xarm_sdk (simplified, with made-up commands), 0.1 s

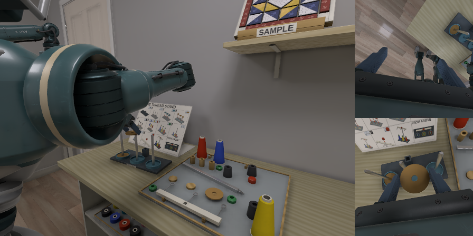R 467 -79 993, 64 -20 -74, -31 -95 -1, 63. L 494 308 1231, 0 0 -100, 0 -100 0, 110. Base. Camera -224 -430 1217, 96 20 -22, 20 -98 -1
right.set_servo_cartesian([466.8, -78.9, 993.1, -179.1, -42.4, -19.0])
right.set_gripper_position(487)
left.set_servo_cartesian([494.0, 307.6, 1231.1, -180.0, 0.0, 0.0])
left.set_gripper_position(850)
base.move(0.0, 0.0, 0.0)

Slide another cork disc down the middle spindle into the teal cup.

right.set_servo_cartesian([481.4, -76.2, 992.1, -179.1, -42.4, -19.0])
right.set_gripper_position(471)
left.set_servo_cartesian([494.1, 307.8, 1230.9, -180.0, 0.0, 0.1])
